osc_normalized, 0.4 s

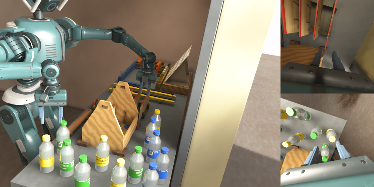R 315 -370 1008, 0 0 -100, -87 -49 0, 56. L 565 207 954, 0 1 -100, 100 -1 0, 32. Base. Camera 801 -1150 1539, -17 90 -40, 96 24 12

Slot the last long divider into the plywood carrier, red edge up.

[0.000, 0.000, 0.000, 0.000, 0.000, 0.000, -0.02, -0.045, 0.493, -0.215, -0.003, 0.003, 0.001, 0.41, 0.000, 0.000, 0.000]
